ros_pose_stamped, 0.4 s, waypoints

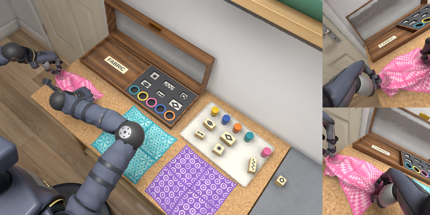R 472 135 16, -1 25 -97, 99 -13 -4, 13, tips 15 28 124, 15 68 125, 7 44 74, -10 40 66, -22 39 59. L 511 307 53, -1 -15 -99, -100 10 0, 0, tips 13 -44 122, 23 -49 125, 6 -56 122, -10 -43 56, -22 -42 51. Base. Camera 123 -504 1081, 43 27 -86, 57 -82 2
right_pose: {position: {x: 0.4717, y: 0.1353, z: 0.0158}, orientation: {x: -0.748, y: -0.653, z: -0.079, w: 0.096}}
right_gripper: {position: 0.0128}
right_thumb: {thumb_x: 0.0151, thumb_y: 0.0280, thumb_z: 0.1243}
right_index: {index_x: 0.0148, index_y: 0.0677, index_z: 0.1254}
right_middle: {middle_x: 0.0066, middle_y: 0.0438, middle_z: 0.0744}
right_ring: {ring_x: -0.0101, ring_y: 0.0402, ring_z: 0.0660}
right_little: {little_x: -0.0217, little_y: 0.0389, little_z: 0.0593}
left_pose: {position: {x: 0.5107, y: 0.3071, z: 0.0530}, orientation: {x: 0.670, y: -0.738, z: 0.053, w: 0.056}}
left_gripper: {position: 0.0000}
left_thumb: {thumb_x: 0.0126, thumb_y: -0.0437, thumb_z: 0.1218}
left_index: {index_x: 0.0231, index_y: -0.0493, index_z: 0.1254}
left_middle: {middle_x: 0.0056, middle_y: -0.0557, middle_z: 0.1224}
left_ring: {ring_x: -0.0103, ring_y: -0.0435, ring_z: 0.0556}
left_little: {little_x: -0.0220, little_y: -0.0422, little_z: 0.0505}
base: {forward: 0.0000, left: 0.0000, turn_left: 0.000}

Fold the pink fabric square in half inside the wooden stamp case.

right_pose: {position: {x: 0.4708, y: 0.1354, z: 0.0141}, orientation: {x: -0.751, y: -0.648, z: -0.076, w: 0.098}}
right_gripper: {position: 0.0045}
right_thumb: {thumb_x: 0.0152, thumb_y: 0.0335, thumb_z: 0.1243}
right_index: {index_x: 0.0159, index_y: 0.0601, index_z: 0.1255}
right_middle: {middle_x: 0.0066, middle_y: 0.0438, middle_z: 0.0745}
right_ring: {ring_x: -0.0101, ring_y: 0.0403, ring_z: 0.0657}
right_little: {little_x: -0.0212, little_y: 0.0389, little_z: 0.0585}
left_pose: {position: {x: 0.5108, y: 0.3072, z: 0.0530}, orientation: {x: 0.671, y: -0.738, z: 0.053, w: 0.057}}
left_thumb: {thumb_x: 0.0171, thumb_y: -0.0564, thumb_z: 0.1166}
left_index: {index_x: 0.0198, index_y: -0.0370, index_z: 0.1200}
left_middle: {middle_x: 0.0056, middle_y: -0.0541, middle_z: 0.1217}
left_ring: {ring_x: -0.0097, ring_y: -0.0430, ring_z: 0.0558}
left_little: {little_x: -0.0223, little_y: -0.0421, little_z: 0.0509}
